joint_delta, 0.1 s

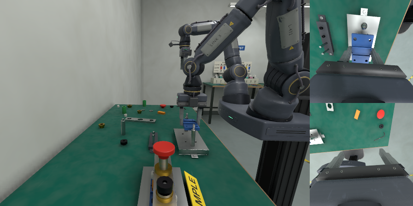R joints -2 7 12 100 -21 80 19, 391 -213 314, 0 0 -100, 0 -100 0, 110. L joints 4 31 7 114 -36 43 -59, 414 205 94, 0 0 -100, -100 -1 0, 57. Torso joints 507. Base. Camera 540 787 314, 3 -97 -23, -100 -4 1

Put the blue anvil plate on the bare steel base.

R500499500501500500500500 L499543477506468450524490
